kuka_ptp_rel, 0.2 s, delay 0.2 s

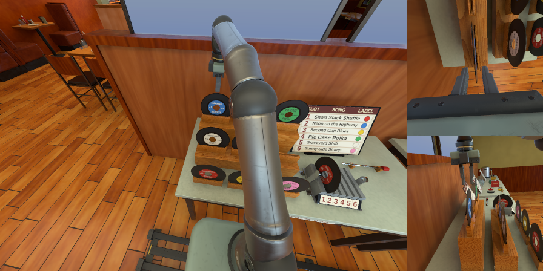R joints -23 37 -13 48 7 95 104, 623 184 397, 0 0 -100, -100 0 0, 24. Torso joints 457. Base. Camera 11 162 728, 66 10 -74, 15 -99 0

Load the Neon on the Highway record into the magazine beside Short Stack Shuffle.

PTP_REL {A1 -0.33, A2 -0.35, A3 -0.03, A4 3.44, A5 -0.04, A6 -3.10, A7 0.13}
